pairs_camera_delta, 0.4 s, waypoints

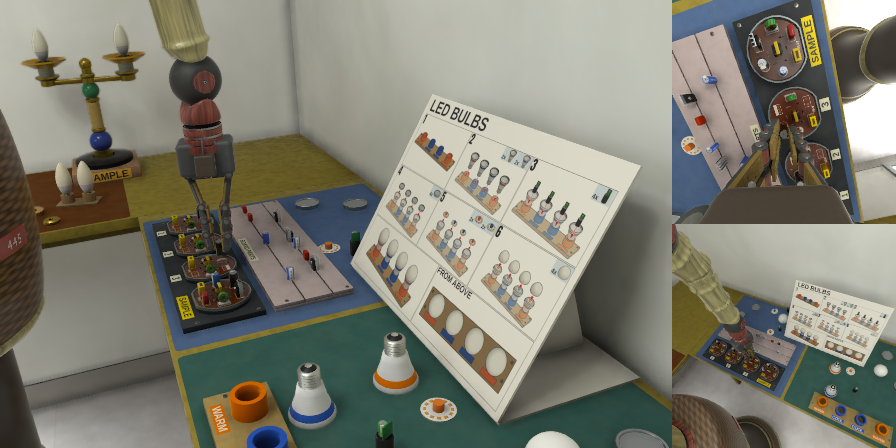R -208 24 1115, 6 92 39, -99 10 -9, 13. Base. Camera 1286, -6 -92 -39

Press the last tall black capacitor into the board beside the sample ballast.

position x=+0 y=+7 z=+3 rotation rx=-0.1 ry=-1.4 rz=-0.5 grip=-13 | base forward=+0 left=+0 turn_left=+0.0
